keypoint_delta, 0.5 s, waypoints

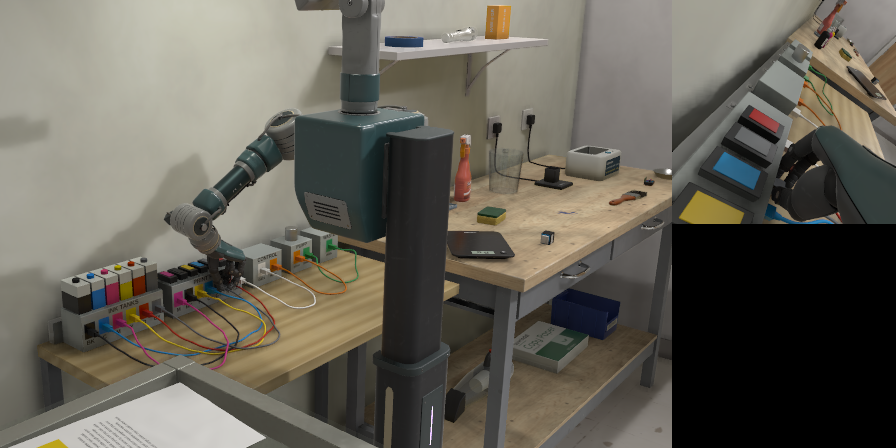R -258 694 1773, -3 100 9, 68 -4 73, 4, tips 13 37 124, 23 56 126, 3 55 125, -10 42 56, -22 41 51. Base. Camera 746, 1 29 96, 100 -2 0

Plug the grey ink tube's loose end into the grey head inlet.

R492499508501500504495500497t506531485i497483493m502487492r500500500l500500500 B500500500
